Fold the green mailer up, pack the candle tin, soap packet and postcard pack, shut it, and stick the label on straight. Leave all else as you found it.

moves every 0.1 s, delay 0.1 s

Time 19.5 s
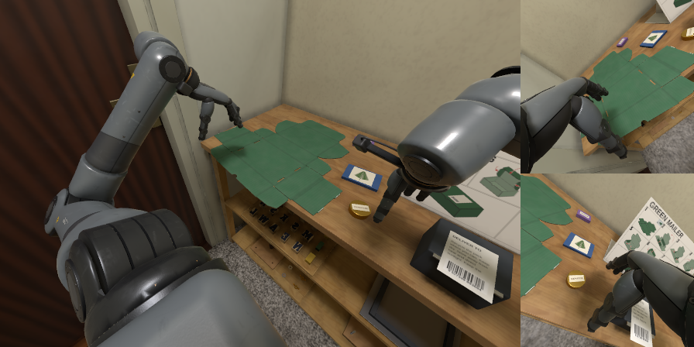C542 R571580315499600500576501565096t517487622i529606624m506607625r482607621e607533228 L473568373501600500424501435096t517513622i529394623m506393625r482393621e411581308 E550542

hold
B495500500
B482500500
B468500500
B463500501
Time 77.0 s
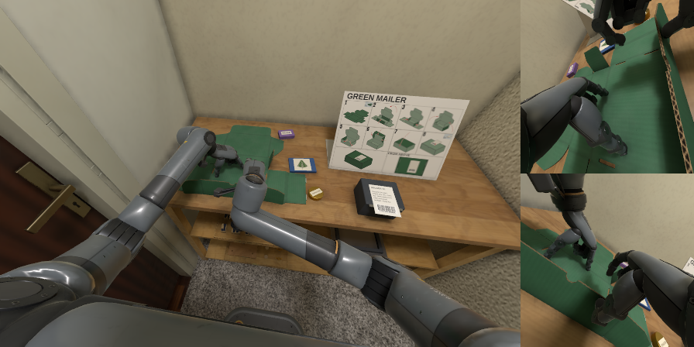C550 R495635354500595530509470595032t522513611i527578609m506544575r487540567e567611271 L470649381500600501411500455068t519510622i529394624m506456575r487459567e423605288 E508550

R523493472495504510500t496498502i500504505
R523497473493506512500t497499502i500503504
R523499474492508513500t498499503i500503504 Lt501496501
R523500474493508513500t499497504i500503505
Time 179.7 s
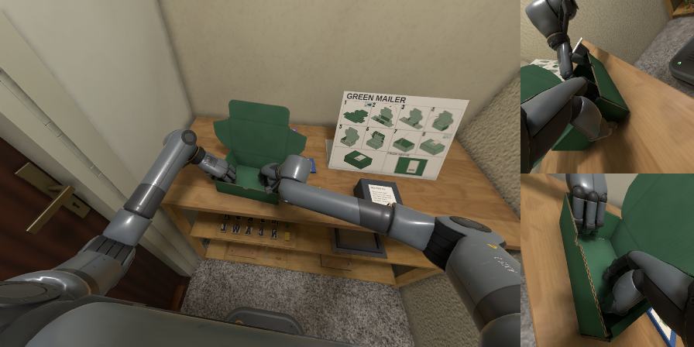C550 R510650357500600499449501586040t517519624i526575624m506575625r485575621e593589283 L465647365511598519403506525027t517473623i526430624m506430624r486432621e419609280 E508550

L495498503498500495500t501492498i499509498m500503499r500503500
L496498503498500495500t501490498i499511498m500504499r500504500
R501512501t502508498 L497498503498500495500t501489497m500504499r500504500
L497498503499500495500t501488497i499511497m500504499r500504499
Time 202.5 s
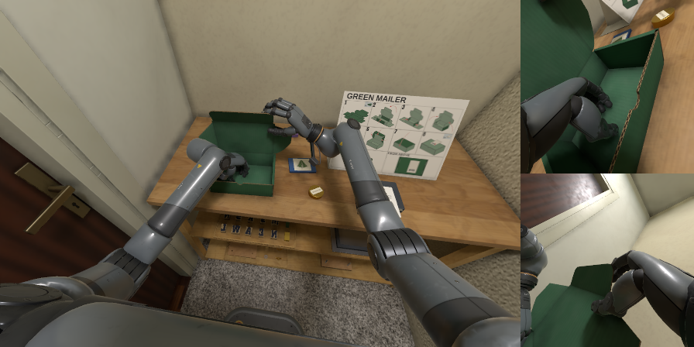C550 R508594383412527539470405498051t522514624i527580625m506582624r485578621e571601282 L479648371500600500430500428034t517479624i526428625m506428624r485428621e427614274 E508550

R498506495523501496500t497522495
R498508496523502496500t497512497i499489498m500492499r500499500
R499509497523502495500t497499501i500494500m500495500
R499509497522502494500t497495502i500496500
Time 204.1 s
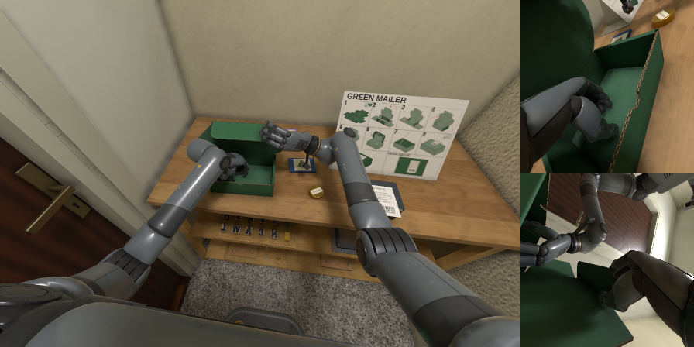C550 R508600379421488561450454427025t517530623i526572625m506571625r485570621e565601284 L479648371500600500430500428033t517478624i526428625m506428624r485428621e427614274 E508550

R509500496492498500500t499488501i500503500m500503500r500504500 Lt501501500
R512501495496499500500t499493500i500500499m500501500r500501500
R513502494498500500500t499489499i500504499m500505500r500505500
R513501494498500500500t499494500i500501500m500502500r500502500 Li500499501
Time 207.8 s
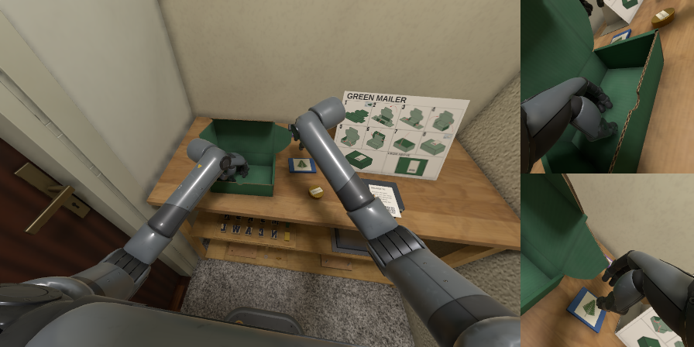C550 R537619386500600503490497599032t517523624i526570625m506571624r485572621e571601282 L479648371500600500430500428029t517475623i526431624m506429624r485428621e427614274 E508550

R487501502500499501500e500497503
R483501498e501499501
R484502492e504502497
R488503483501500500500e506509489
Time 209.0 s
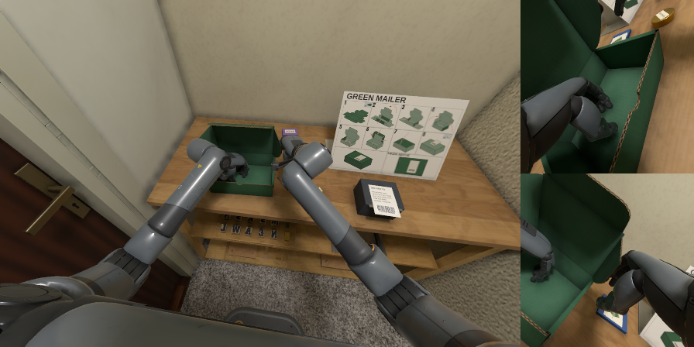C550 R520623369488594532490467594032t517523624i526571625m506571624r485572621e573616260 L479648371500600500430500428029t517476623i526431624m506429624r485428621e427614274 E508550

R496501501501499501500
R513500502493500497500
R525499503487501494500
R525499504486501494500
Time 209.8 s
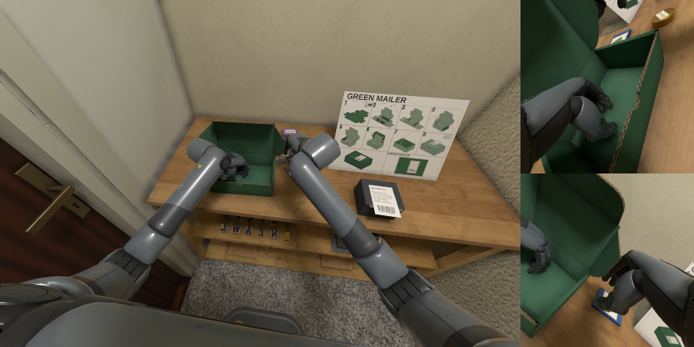C550 R527622369492598520489479597033t516522624i526572625m506572624r485572621e576613264 L479648371500600500430500428029t517475623i526431624m506429624r485428621e427614274 E508550

R510501496497499498500i500502500m500502500r500502500
R512500495497499498500t500496500i500503500m500504500r500503500
R512501495497499499500t500498500i500502500m500502500
R511501495496499499500t500495500i500505500m500505500r500505500
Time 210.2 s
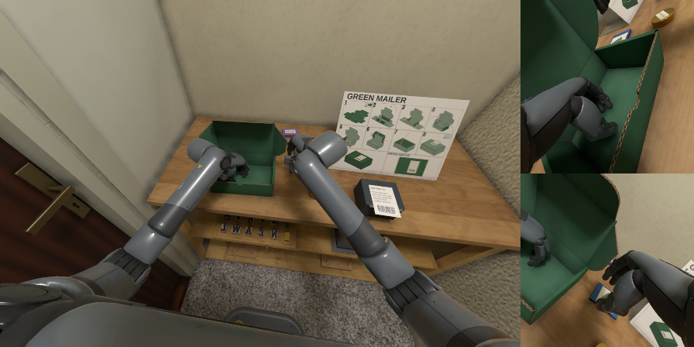C550 R531622367494598516487483598039t516519624i526575625m506575625r485575621e579612264 L479648371500600500430500428029t517475623i526431624m506429624r485428621e427614274 E508550

R509501494496499498500t500498500i500502500m500502500r500502500
R506501492496499498500t500495500i500505500m500505500r500505500
R504501490496499499500t500498500i500502500m500502500r500502500
R502501489496499499500t501494500i501506500m500505500r499506500
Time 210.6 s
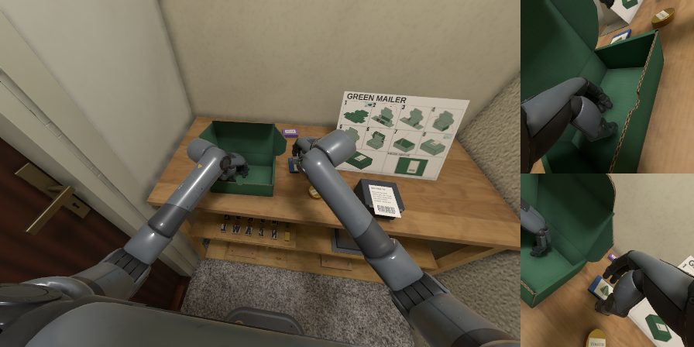C550 R535622364496599511486489598047t516515624i526579625m506579625r485579621e581612263 L479648371500600500430500428029t517475623i526431624m506429624r485428621e427614274 E508550

R501501488496499498500t501498500i500502500m500502500r500502500
R500501488496499498500t500494500i501506500m500506500r499506500
R500501488496499498500t500498500i500502500m500502500r500502500
R500501489497499499500t500494500i501505500m500506500r500505500
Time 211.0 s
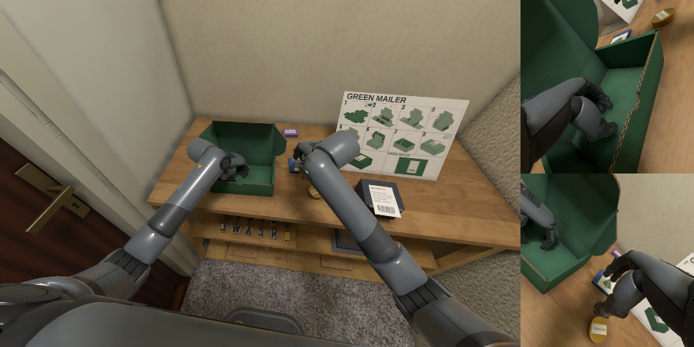C550 R536622358498600505484494599057t517510624i527584625m506584625r484584621e582612261 L479648371500600500430500428029t517475623i526431624m506429624r485428621e427614274 E508550

R500501490497499499500t500497500i500502500m500502500r500502500
R500501492497499499500t500495500i500504500m500504500r500504500
R500501495t500497500
hold
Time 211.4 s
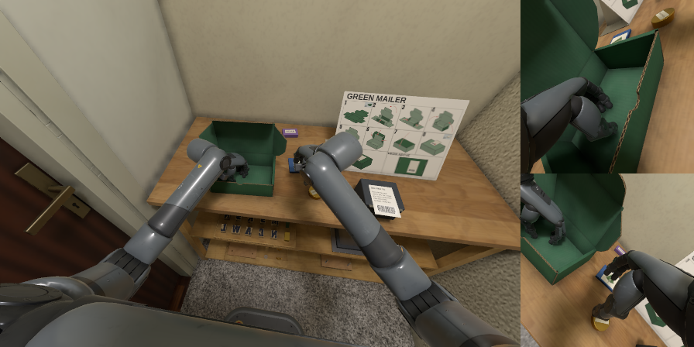C550 R536622353499600501482499598066t517505624i527588625m506588625r484588621e583613259 L479648371500600500430500428029t517475623i526431624m506429624r485428621e427614274 E508550

R500501501499500500500
hold
hold
B504500500
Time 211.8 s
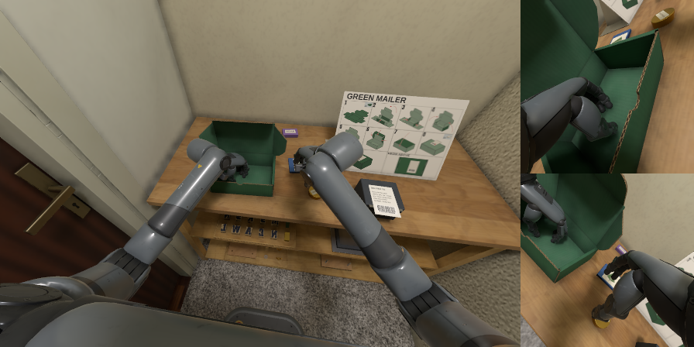C550 R536622352500600500482500598070t517504624i527590625m506590625r484590621e583613259 L479648371500600500430500428029t517475623i526431624m506429624r485428621e427614274 E508550

B516500499
B532500499
B545500499
B552500499
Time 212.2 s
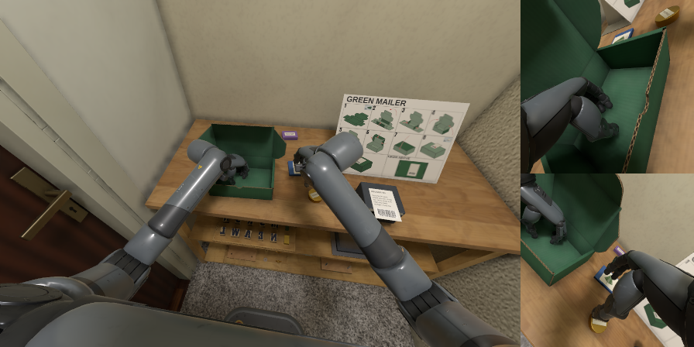C550 R536621353500600501482499598070t517503624i527590625m506590625r484590621e584613262 L479648371500600500430500428033t518479624i526431625m506429624r485428621e427615276 E508550

B553500499
B547500499
B535500499
B518500499
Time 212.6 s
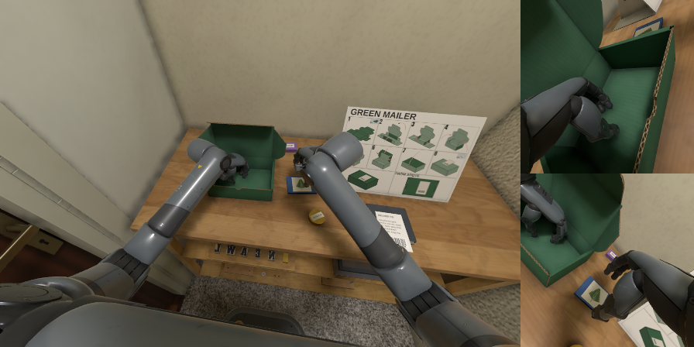C550 R536623352499600500482500598070t517503624i527590625m506590625r484590621e583613259 L479648370500600500430500428033t518480624i525431624m506429624r485429621e427614274 E508550

hold
hold
hold
hold
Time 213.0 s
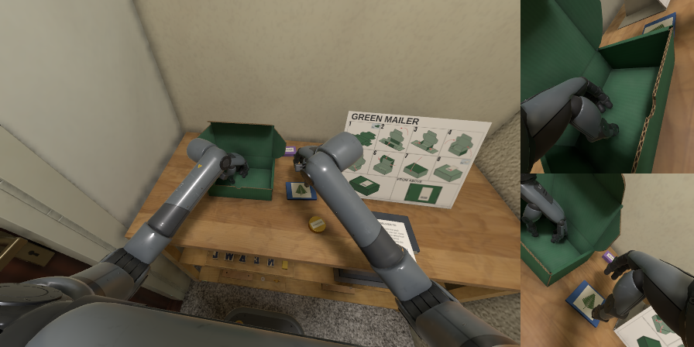C550 R536622352500600500482500598070t517503624i527590625m506590625r484590621e583613260 L479648371500600500430500428032t517478624i526430625m506429624r485428621e427614275 E508550

hold
hold
hold
L503501500500500500500
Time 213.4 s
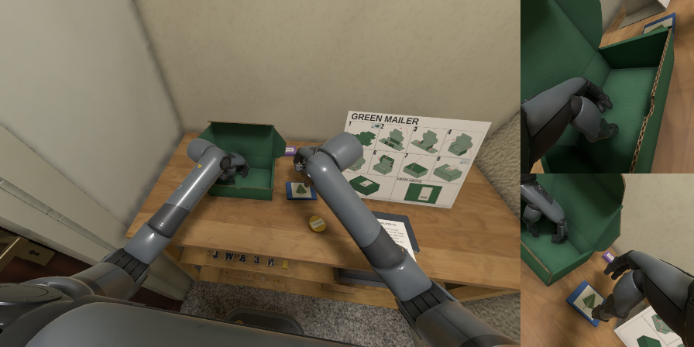C550 R536622352500600500482500598070t517503624i527590625m506590625r484590621e583613259 L479648371500600500430500428032t517478624i526430625m506429624r485428621e427614274 E508550

L507502500
L512503499500499500500
L515504497
L518505496500498500500
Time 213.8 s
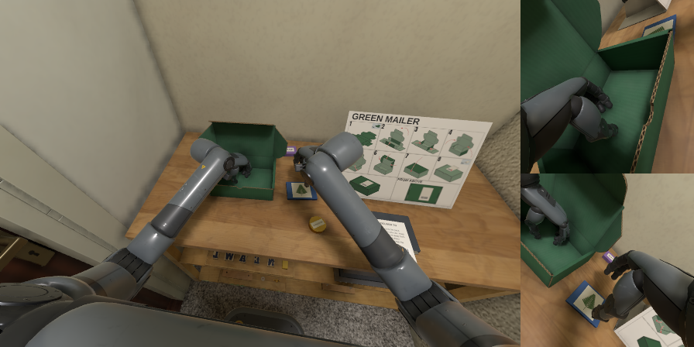C550 R536622352500600500482500598070t517503624i527590625m506590625r484590621e583613259 L482648370500600500431500428033t516479624i526430625m506429624r485428621e428615274 E508550

L518506496
L514506497
L510507498499499500500
L506507498
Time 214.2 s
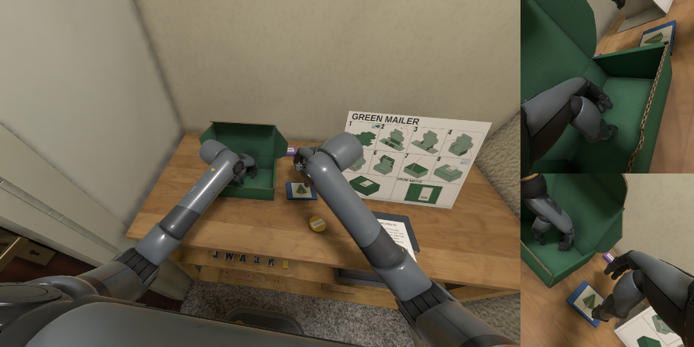C550 R536622352500600500482500598070t517503624i527590625m506590625r484590621e583613259 L488648369500600500432500427034t514480624i526431625m506429624r485428621e432615275 E508550

hold
hold
hold
hold
L500507499
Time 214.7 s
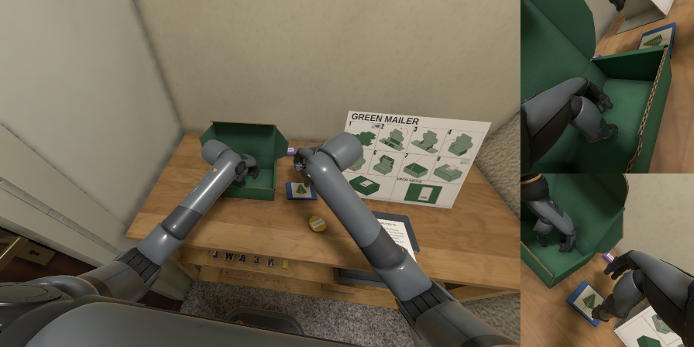C550 R536622352500600500482500598070t517503624i527590625m506590625r484590621e583613259 L489648369500600500433500426032t515478624i526431624m506429624r485428621e432616275 E508550

R502501501 L502507500500500500500 B500500502
R503501500500501500500 L503507500 B500500505
R504501500 L505507500500501500500 B500500509
R505500500500501500500 L505507500 B500500513
R507500500500501500500 L506507500499501500500 B500500517
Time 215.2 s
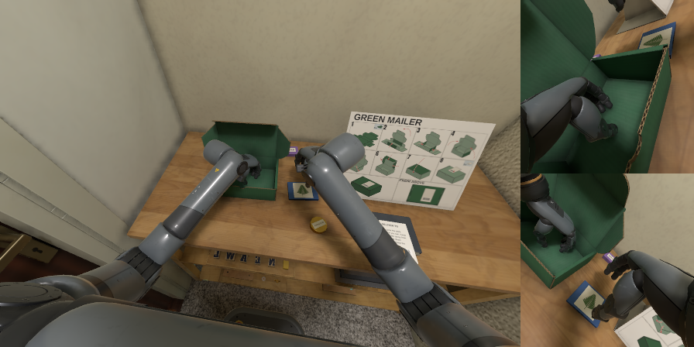C550 R537622352499600500483499599070t517503624i527590625m506590625r484590621e584613258 L491648369500600500432500427032t516478624i526430625m506429624r485428621e433616276 E508550

R509501499500502500500 L507507500499502500500 B500500520
R511501498499503500500 L510507500500502500500 B500500521
R514501496499503500500 L513507500500503501500 B500500522
R517501495500504500500 L517507500499504501500 B500500522
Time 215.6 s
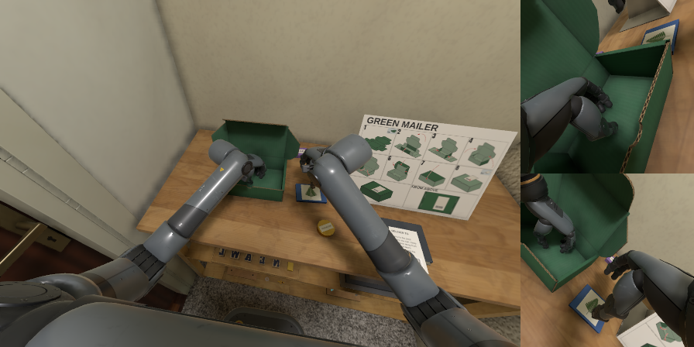C550 R542622350499600500487500599070t517503624i527590625m506590625r484590621e585613256 L497648369501600501430501429030t518475623i526428625m506429624r485428621e435615277 E508550

R518501495500504500500 L519507500499504501500 B500500522
R518501494500504500500 L519507500499504501500 B500500521
R519500494500504499500 L519507499500504501500 B500500520
R518501494499504499500 L518507499500504501500 B500500518
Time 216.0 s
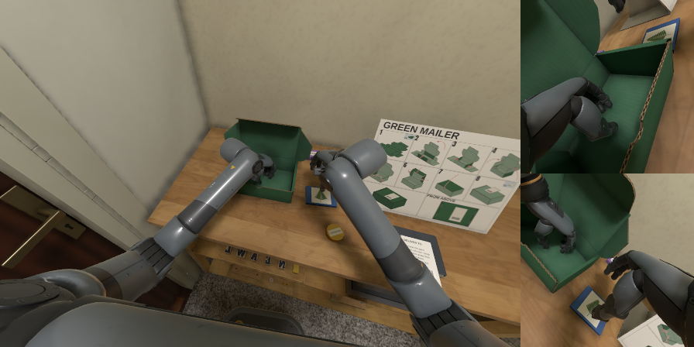C550 R550622347499600501492499600070t517503624i527590625m506590625r484590621e588614251 L505648369501600500425501434030t518475623i526428625m506429624r485428621e439614280 E508550

R517501494499504500500 L518507499499503501500 B500500516
R515501495500503500500 L516507499499503501500 B500500513
R513500496500503500500 L515506498500503501500 B500500509
R512501496500503500500 L513506498500503500500 B500500506
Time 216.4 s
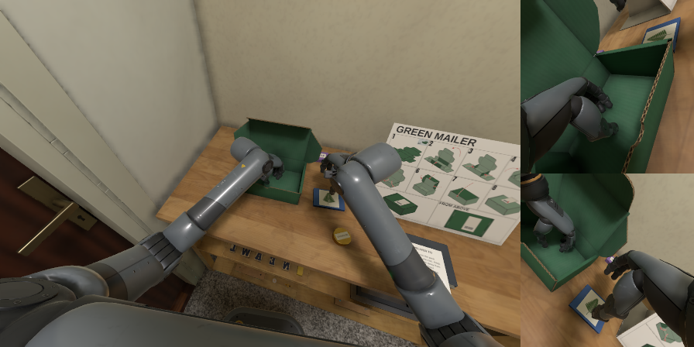C550 R557622345500600501497499600070t517503624i527590625m506590625r484590621e590614247 L513648369500600500422500437031t517477624i526430625m506429624r485428621e444613283 E508550

R510501496500502500500 L511507498499502500500
R508501497500502500500 L510507498499502500500
R506501498 L509507498
R504501500
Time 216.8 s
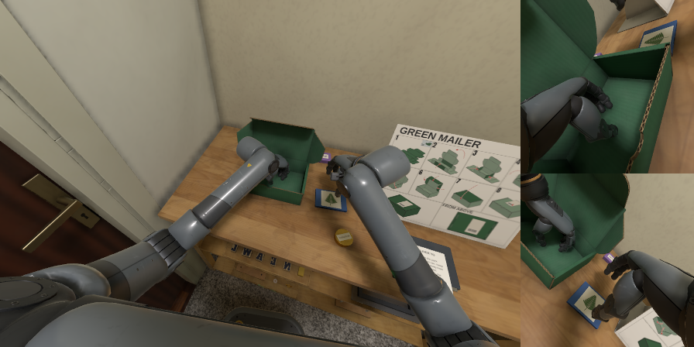C550 R560622343500600501501499600070t517503624i527590625m506590625r484590621e591614244 L518648369500600500420500440034t515480624i526431624m506429624r485428621e446612284 E508550

R502501501 L502506499
R501501501 L501506499
R500501501 L500506499
hold
hold
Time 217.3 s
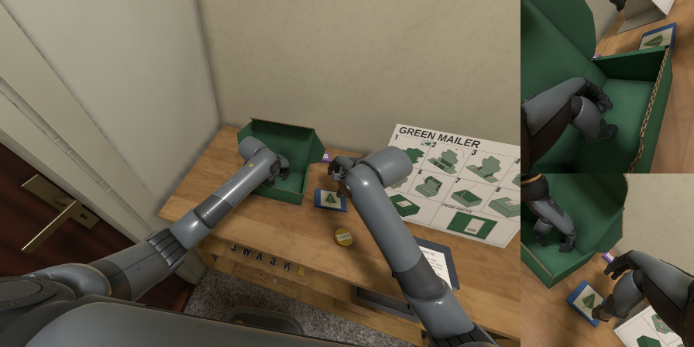C550 R561622343500600501501499600070t517503624i527590625m506590625r484590621e592614244 L519648368500600500420500440033t515479624i526430625m506429624r485428621e447612285 E508550

R500500494500499500500 L500494500500500500500e494498503
R501501485499496501500t500499500i500502500m500502500r500502500 L500485498e492497505
R506502475498490502500 L499471496t501500500i500499500
R510502466498484504500t500497500i500503500m500503500r500503500 L497462492t500501500i500498500m500499501r500499500
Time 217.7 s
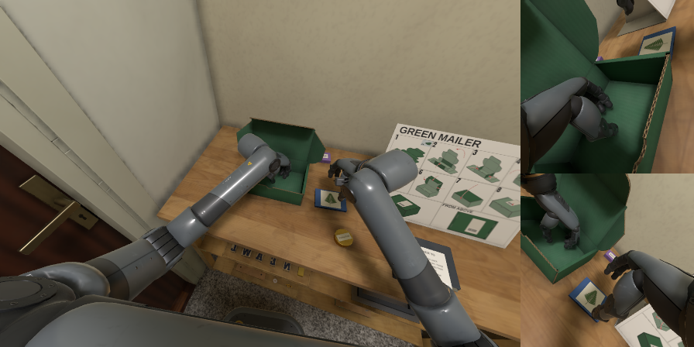C550 R561623338499600500496500600071t517503624i528591625m506591625r483591621e592614240 L518644367500600500420500440032t517478624i526429625m506429624r485428621e445611285 E508550

R514504462498478506500 L494459489500499500500
R518505463498474507500t500497500i500503500m500503500r500503500 L490463487500498500500t500502500i500498500m500498500r500498500
R519506465498473507500t500498500 L483474485500496500500t500503500i500498500m500498500r500498500
R517506468498474506500t500498500i500502500m500502500 L475485484499494500500t500502500
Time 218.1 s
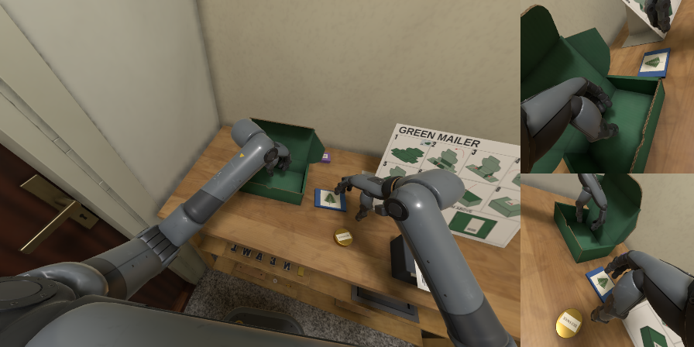C550 R567624322491599495463501593078t516500624i528594625m506594625r483594621e598612225 L515628363500600501421501439036t517479624i526427625m506427625r485427621e442611286 E508550

R512504476498481505500 L470493484499493500500t500504500i500497500m500496500r500496500
R508502484499488503500 L467496487500493500500t500502500i500499500m500498500r500498500
R504501492499494501500 L465498494500493501500t500505500i500495500m500495500r500495500
L464498501499492501500t500502500i500498500m500499500r500499500
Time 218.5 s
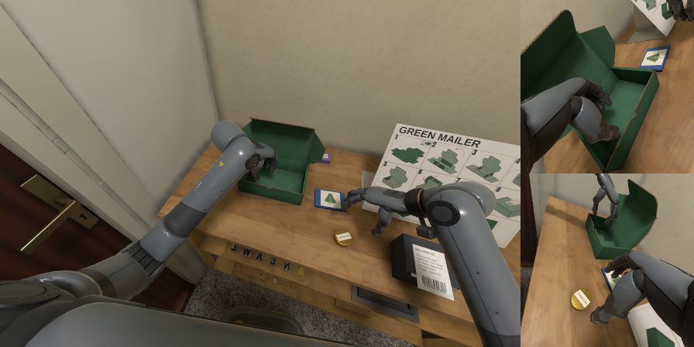C550 R572626312486599490441500580081t516498624i528595625m506595625r483595621e602608216 L502624356500600501428501431042t517483624i526424625m506424625r485423621e434614278 E508550

L463498507499492500500t500506500i501494500m500495500r500495500
L463498510499493500500t500502500i500499500m500499500r500499500
L462497511500493500500t500506500i501495500m500494500r499494500
L463497510500492500500t500502500i500499500m500498500r500498500
